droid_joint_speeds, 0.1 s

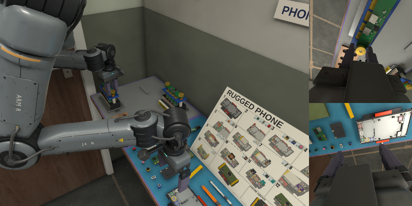R joints -29 -9 17 124 7 -94 -27, 240 -330 926, 0 0 -100, 0 -100 0, 94. L joints -20 18 -27 119 63 -96 73, 262 227 913, 0 0 -100, 97 25 0, 32. Torso joints 607. Base. Camera 0 -640 1497, 40 69 -60, 86 -51 -2

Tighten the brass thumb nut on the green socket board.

[-0.01, 0.00, 0.00, 0.00, 0.00, 0.00, 0.00, 0.00, 0.06, 0.11, -0.13, -0.01, 0.09, -0.03, 0.43, 0.85, 0.000, 0.000, 0.000, 0.00]
